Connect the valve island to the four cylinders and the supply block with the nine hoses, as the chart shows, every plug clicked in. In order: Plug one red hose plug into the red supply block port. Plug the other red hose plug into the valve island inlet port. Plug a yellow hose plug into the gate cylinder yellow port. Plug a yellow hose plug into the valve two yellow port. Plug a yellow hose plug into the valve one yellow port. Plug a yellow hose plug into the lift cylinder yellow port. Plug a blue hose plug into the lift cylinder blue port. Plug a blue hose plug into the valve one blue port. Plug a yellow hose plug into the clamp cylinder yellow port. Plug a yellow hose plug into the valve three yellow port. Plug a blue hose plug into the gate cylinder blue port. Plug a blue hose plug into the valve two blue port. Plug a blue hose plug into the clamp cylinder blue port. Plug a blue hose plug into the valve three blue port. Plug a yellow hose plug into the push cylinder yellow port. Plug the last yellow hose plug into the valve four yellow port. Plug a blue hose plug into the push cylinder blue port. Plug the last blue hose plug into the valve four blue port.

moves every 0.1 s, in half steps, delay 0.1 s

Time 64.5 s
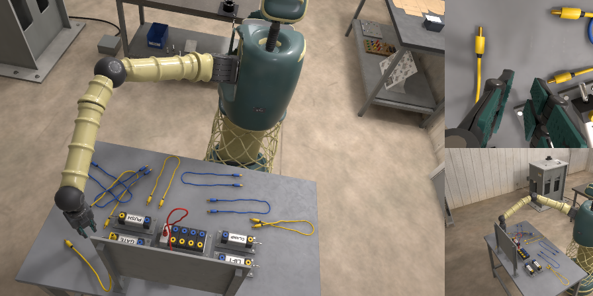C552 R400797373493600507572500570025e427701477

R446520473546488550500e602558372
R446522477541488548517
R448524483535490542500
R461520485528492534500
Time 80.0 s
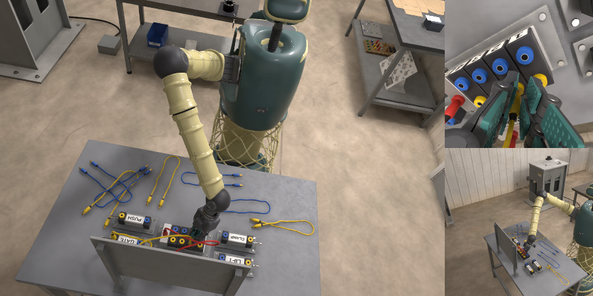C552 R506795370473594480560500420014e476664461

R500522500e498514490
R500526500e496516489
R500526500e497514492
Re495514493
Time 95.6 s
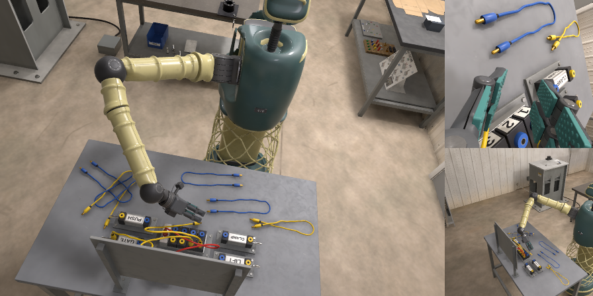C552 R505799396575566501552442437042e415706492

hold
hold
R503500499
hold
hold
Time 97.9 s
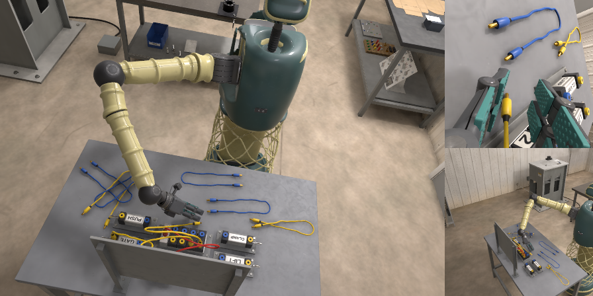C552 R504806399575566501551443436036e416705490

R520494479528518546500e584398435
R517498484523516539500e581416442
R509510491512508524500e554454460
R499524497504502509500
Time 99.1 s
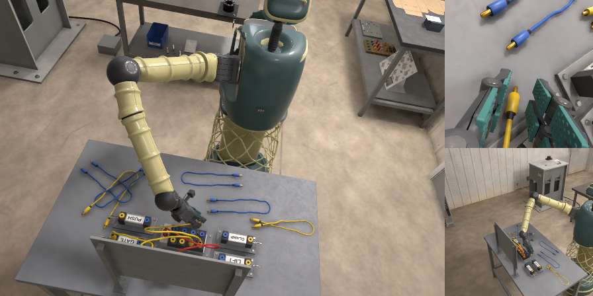C552 R507810395552585508556473421031e432691477

hold
hold
R499500502
hold
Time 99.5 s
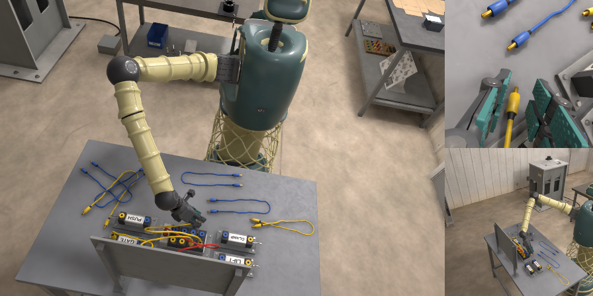C552 R507810395552585508556473421031e432691477

R502498501
hold
R502502501500500500497
R502504501
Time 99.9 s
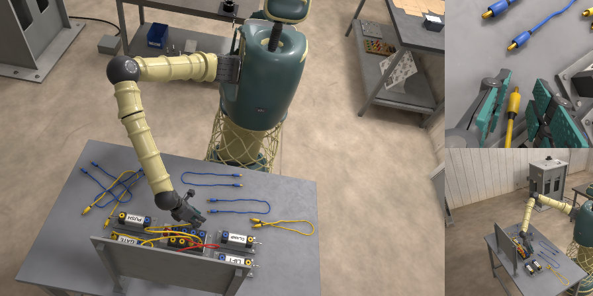C552 R507810395552585508556473421031e432690477

R500504500500500500476
hold
hold
hold
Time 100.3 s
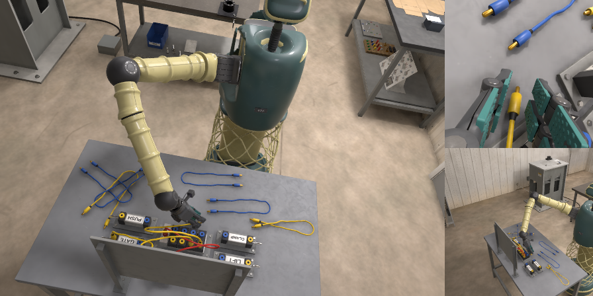C552 R507811395552585508556473421023e432691477

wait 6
R503500499
hold
R501500498
hold
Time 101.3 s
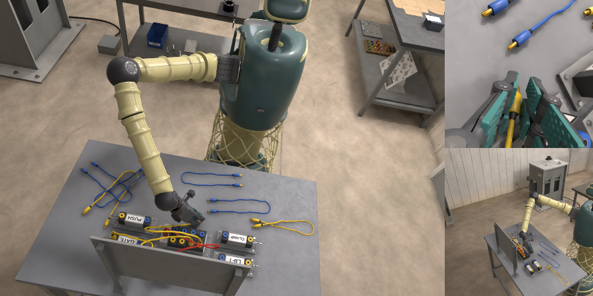C552 R507811395552585508556473421014e432691477

hold
hold
R502468501
R508438497500498504500
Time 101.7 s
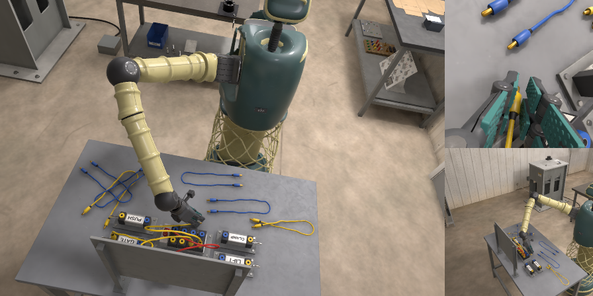C552 R507809395553585508555473421014e432690478

R536428482495494518500e553430489
R568434463490488533500e600410461
R592442446483482543500e619418446
R600452439479480546500e618442443
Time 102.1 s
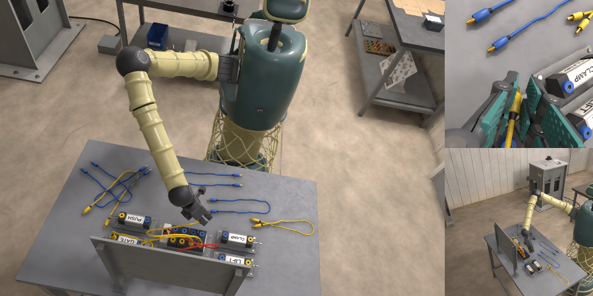C552 R519794387533594505567480428014e449673471

R594462438476482544500e628448446
R587468434474482538500e644440454
R587474434471480535500e656440462
R591480434469480536500e665446471
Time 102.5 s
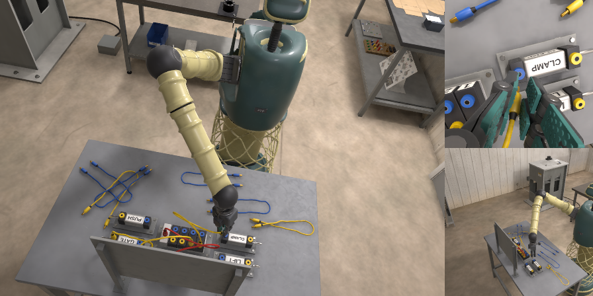C552 R538787373505599490581490442014e479662461

R588486437467480535500e668458477
R581492438467480530500
R571494444470480525500
R555496458476484517500
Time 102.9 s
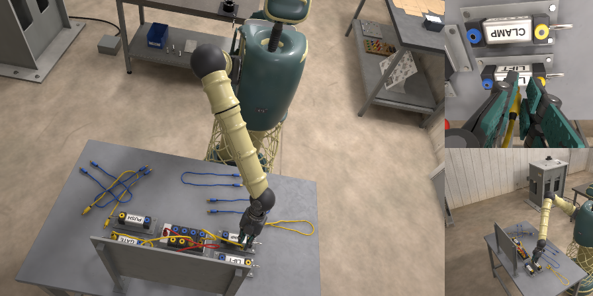C552 R556784360486593467590498456014e513655457

R537498472481490511500
R519500485
R508500493496498503500
hold
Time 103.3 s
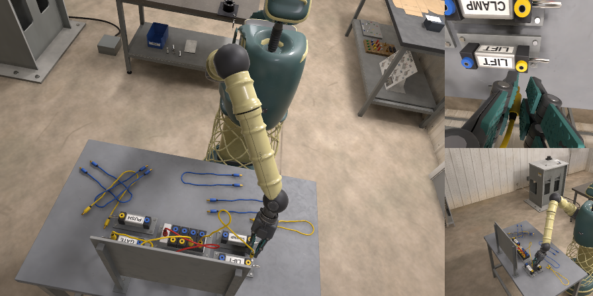C552 R561784356483589458592499460014e524654458

hold
hold
R499500502
hold
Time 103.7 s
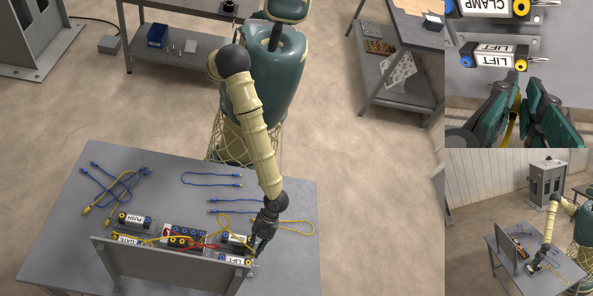C552 R561784356483589458592499460014e525654458

hold
hold
hold
hold
hold
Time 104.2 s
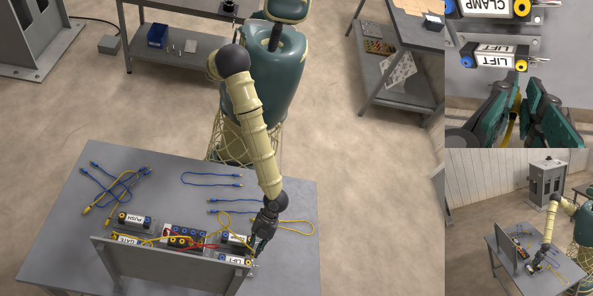C552 R561784356483589458592499460014e524654458

hold
hold
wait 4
R498516499497500501500
R499532497496500503500e519512489
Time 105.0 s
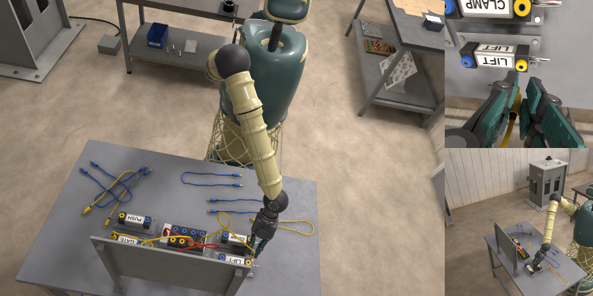C552 R561785356482589458592499460014e526654457

R501540498e519518485
R500536500
R499530502
R501524503
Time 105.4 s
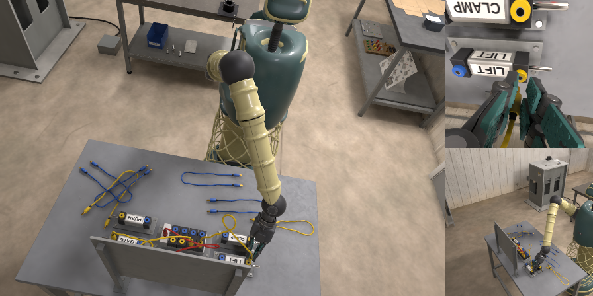C552 R561793355482588457592500460014e529658455

R500520500
R500516500
R500512500
R500508500
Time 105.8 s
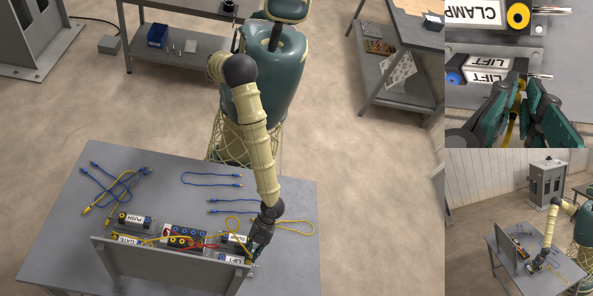C552 R561797355482588457592499460014e531659454

R500508500
hold
hold
hold
R498512499
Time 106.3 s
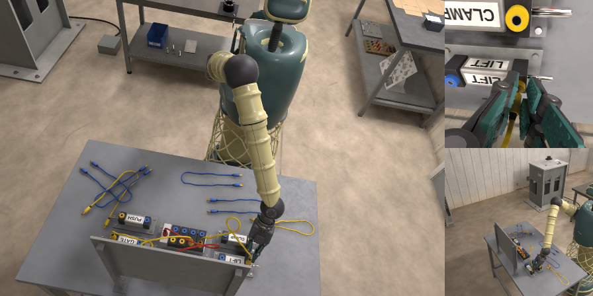C552 R561798356482588457592500460014e532660453

R498522499
R498528499
R500528500
R500528500
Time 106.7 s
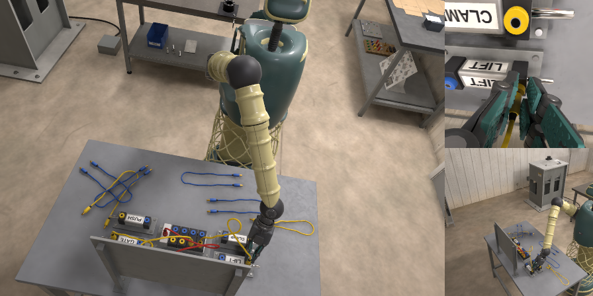C552 R561800355481587455592499460014e535661453

R500520500e481514488
R500510500e471512490
R500504500e477506493
R500500500
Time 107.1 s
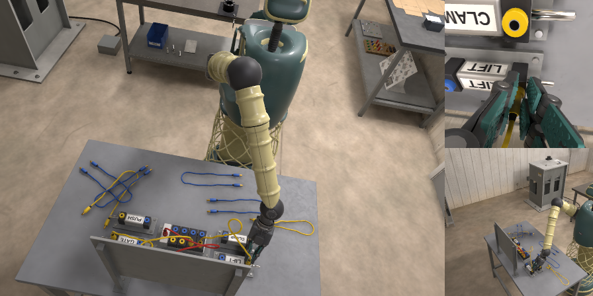C552 R561800355481588456592500460014e534661453

R500498500
hold
hold
hold
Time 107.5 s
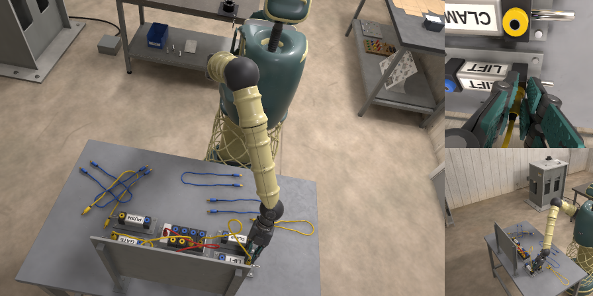C552 R561800355482588457592500460014e533661452

R500498500500500500511
hold
hold
hold
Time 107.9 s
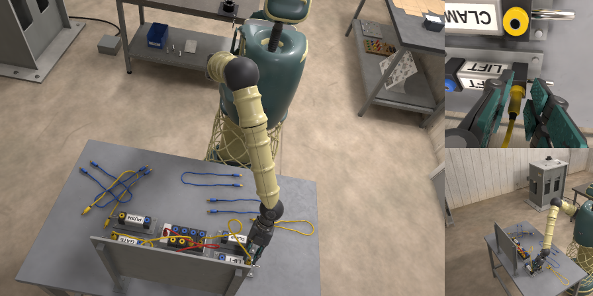C552 R561800355482588457592500460025e532661452

R501496503
R505472512
R507446526503496499500
R504442549511482496500e427460530
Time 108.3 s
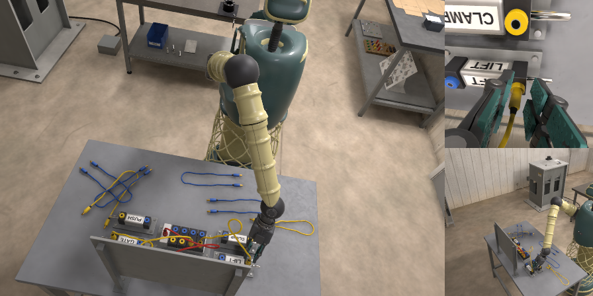C552 R562794358482589457592500461025e531657456

R497456568519468494500
R485486573528456494500e369492515
R480510571532446494500e376514502
R478524570538442497500e370542491
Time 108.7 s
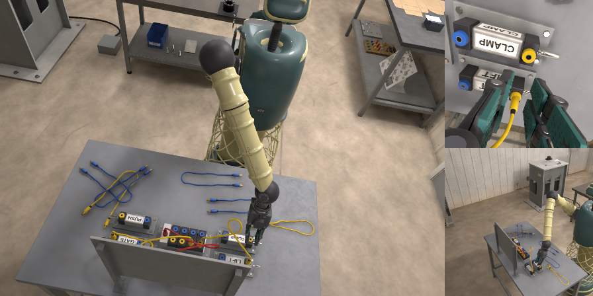C552 R559790373497596471600501491025e506654459

R474526565538442501500e370562482
R466526563538442505500e392568479
R466522559538444508500e425562480
R469518556538444513500e460554478
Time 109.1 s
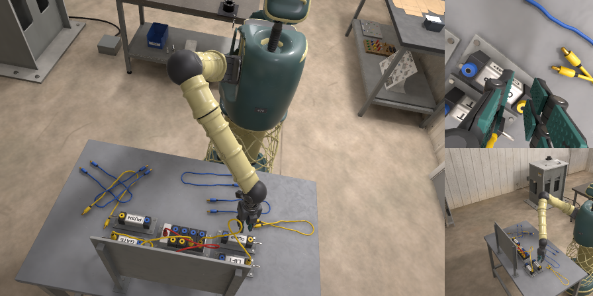C552 R554795385501600494596501529025e488663457

R469514552538444519500e488542476
R464514545536444522500
R462512539534444526500
R464512536529444531500
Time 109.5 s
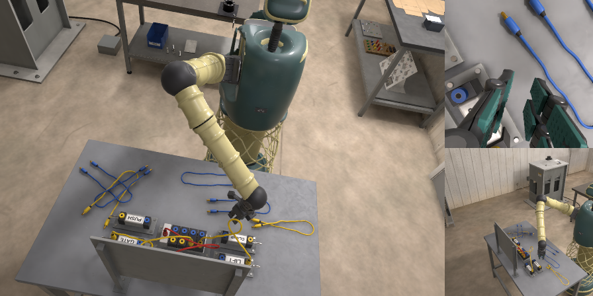C552 R545798397480596520572500570025e485672452

R463508533528444534500e557504480
R462508530523446539500e564500481
R461512528520446539500
R460512527515446541500
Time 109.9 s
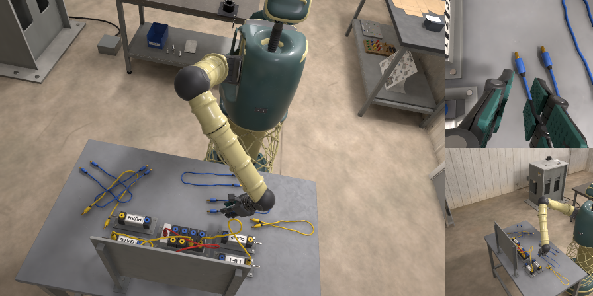C552 R537799403448583521538500593025e498671448

R461510525511446541517e581488494
R462508521507452539500e576490496
R467508517503460535500e569492497
R475506510503470526500
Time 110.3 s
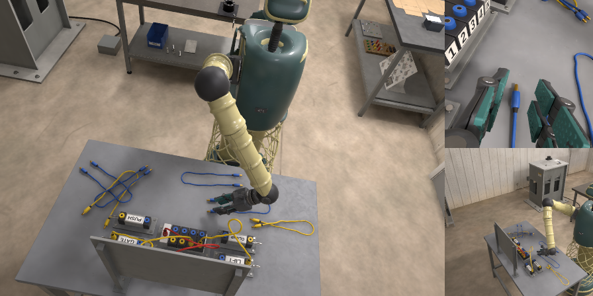C552 R529801408423563502504501600042e513669447

R481504506502478519500
R489504504499488511500
R496502503500494504500
hold
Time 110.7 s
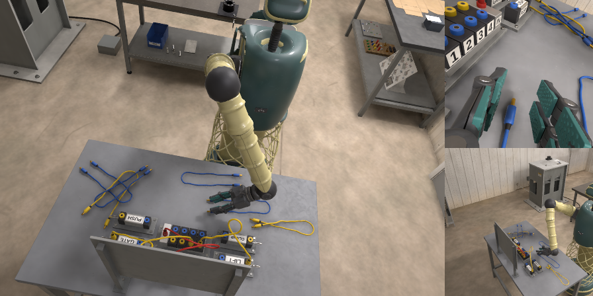C552 R526802409417556494493500600042e519668447

R500500500
hold
R499500502
R499502502500500500486
R499516502499502502500
R501532503e505526485
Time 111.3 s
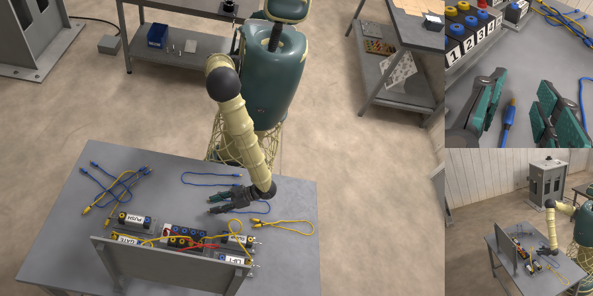C552 R526802409417556494492500600029e520669446

R502538501500502500500
R500534500
R502528501
R502520501
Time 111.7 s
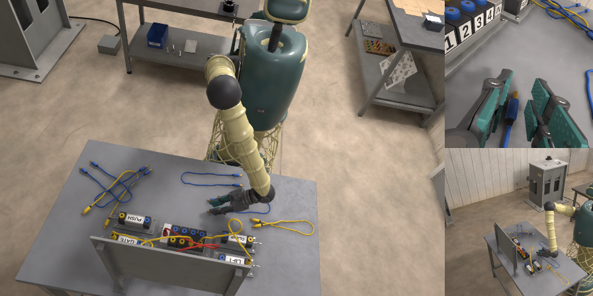C552 R526810409417556495494500600028e521675443

R502514501
R500510500
hold
R500502500500500500490
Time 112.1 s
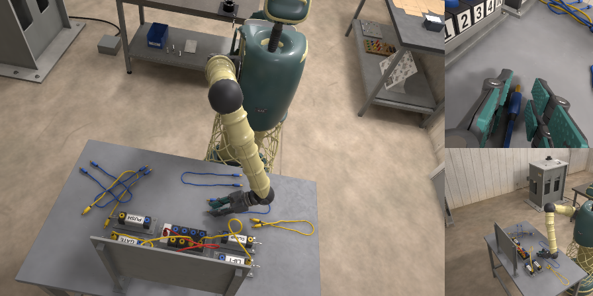C552 R526813409417555495494500600028e522677442

R500502500500500500490
R500502500499500497490
R499502502501500498491
R500502500500500500500
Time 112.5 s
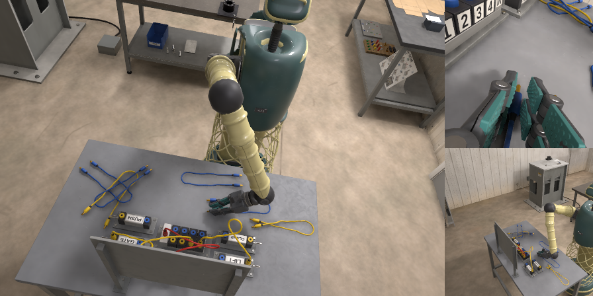C552 R526813409417556495494500600015e522676442

R500502500
hold
hold
R500472500e484480510
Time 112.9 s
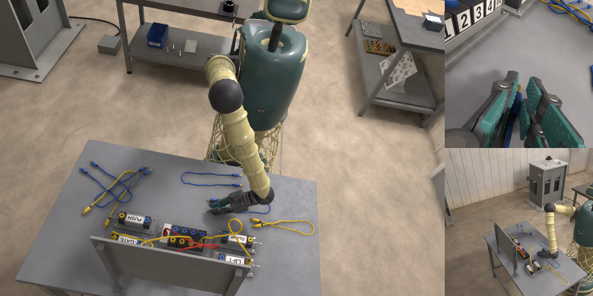C552 R526813409417556495494500600014e522676442

R500444496500504496500e469460522
R497438483500518478500e427458530
R496450469499534462500e389472529
R492466458497542453500e373492526
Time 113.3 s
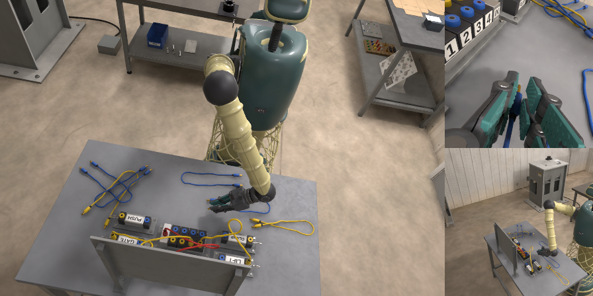C552 R526802407424565502503501600014e507669448

R493478456491544451500e374506524
R497486458487544451500e377514526
R496486460484544452500e382516530
R496488460479544453500e388518535
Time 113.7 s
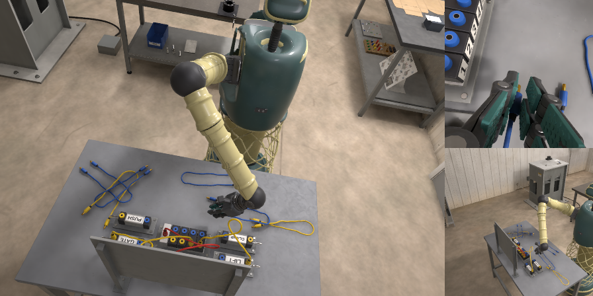C552 R525798399450585515531501595014e488670452

R497488461476544454500
R503484459472544457500
R506482458469546460500
R508482457465546462500e428504544
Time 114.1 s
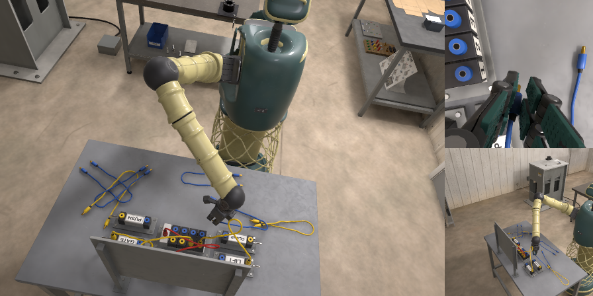C552 R525795389490599507564501577014e462673462

R510482454462546465500e442500540
R513484453460546469500
R517486453460544473500
R519486458462538481500
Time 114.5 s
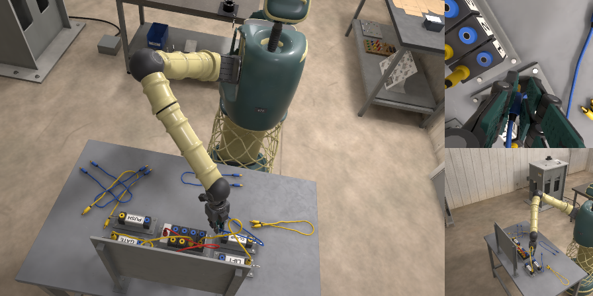C552 R526792380510598483584501554014e455672468

R518488464469532486500e561442504
R517490466472530488500e584438498
R514492464475528492500e602438493
R514490464478526495500e580462489
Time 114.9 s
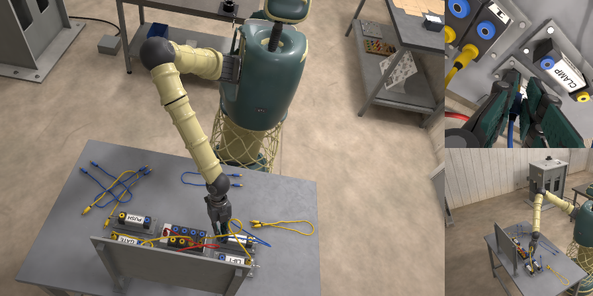C552 R530790370513588454596500528014e472657468

R512486463482524495500e527498487
R505484462488518496500e510508489
R500484464496512498500
R502488479
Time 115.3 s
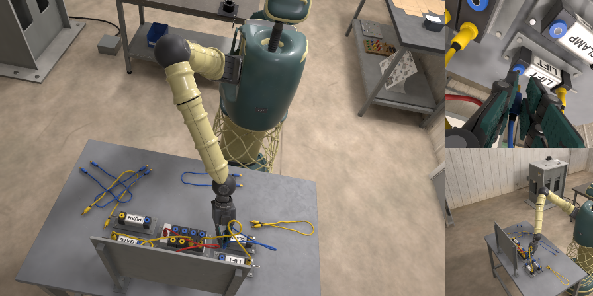C552 R532787363508582444599500514014e477657467

R505494491
R501498498
hold
hold
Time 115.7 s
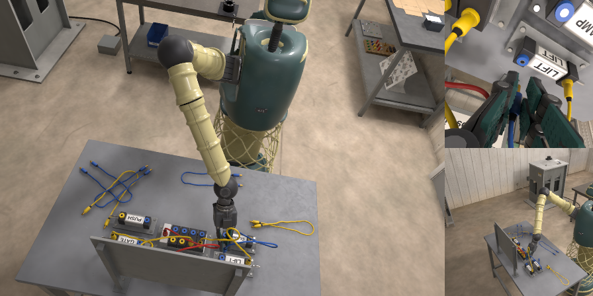C552 R532785360506582444599500511014e479657466

R499498502
R499498502
hold
hold
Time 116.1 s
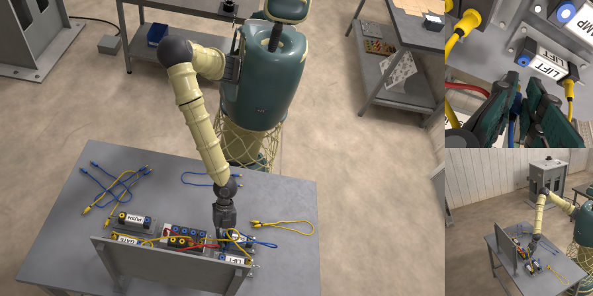C552 R532785360507582444599500511014e478657466

hold
hold
hold
hold
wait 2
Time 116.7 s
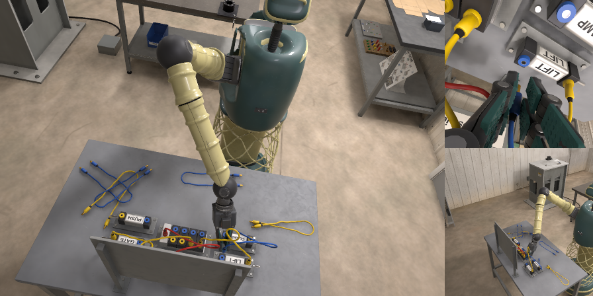C552 R532785360507582444599500511014e478657466

hold
hold
hold
R503518499
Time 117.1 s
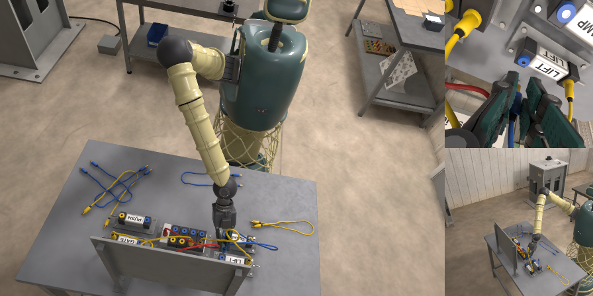C552 R532785360507582444599500511014e478657466

R503534499498500499500
R501540498
R498536499
R499530502
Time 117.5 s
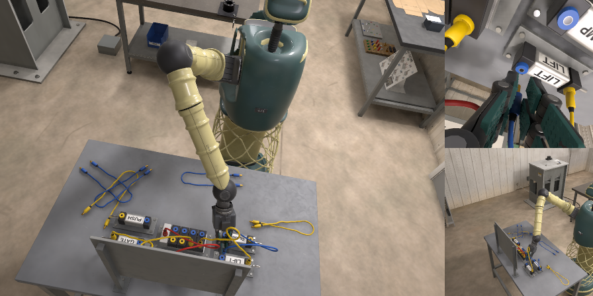C552 R532792360507582443599500511014e478662462

R502524501
R502520501
R500514500
R500510500
